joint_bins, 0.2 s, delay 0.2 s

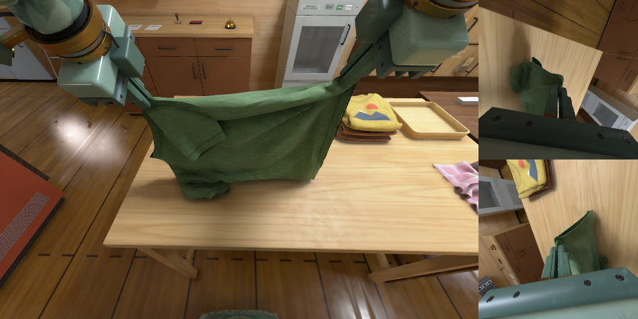R joints 135 46 -80 122 133 -120 27, 492 -175 292, 53 1 -85, -85 1 -53, 3. L joints 123 46 -76 124 130 -123 29, 500 175 244, 47 -1 -88, 88 -1 47, 5. Torso joints 189. Base. Head 0 50. Camera 212 0 416, 64 0 -77, 0 -100 0

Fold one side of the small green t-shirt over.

112 126 128 123 109 134 120 0 108 124 134 118 114 127 119 15 129 128 128 128 128 128
